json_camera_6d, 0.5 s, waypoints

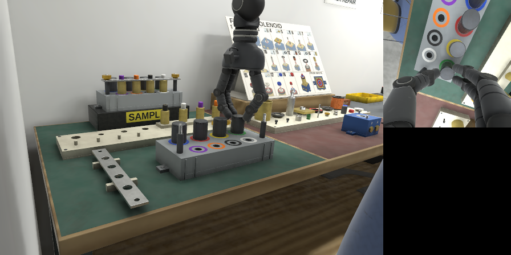R 124 -41 728, -4 96 28, -76 -21 61, 27, tips 0 -27 177, 15 21 178, -15 24 178. Base. Camera 268, 4 -96 -28
{"arm": {"position": [0.124, -0.041, 0.728], "rotation": [-0.645, 0.191, -0.740, -0.763, -0.210, 0.611], "gripper": 0.027, "thumb": [0.000, -0.027, 0.177], "index": [0.015, 0.021, 0.178], "middle": [-0.015, 0.024, 0.178]}, "base": [0.000, 0.000, 0.000]}

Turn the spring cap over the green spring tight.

{"arm": {"position": [0.126, -0.047, 0.727], "rotation": [0.079, 0.285, -0.955, -0.996, -0.019, -0.088], "gripper": 0.034, "thumb": [0.000, -0.029, 0.176], "index": [0.015, 0.027, 0.178], "middle": [-0.015, 0.027, 0.178]}, "base": [0.000, 0.000, 0.000]}
